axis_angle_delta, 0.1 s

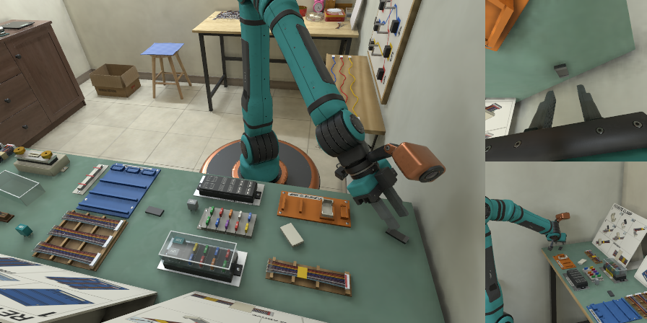R 628 240 53, 59 50 -64, -65 76 0, 37. Camera 984 -106 560, -75 2 -66, 7 100 -4

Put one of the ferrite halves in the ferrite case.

position: 0.2 0.2 -0.1; rotation: 0.35 -0.75 0.57 0.1
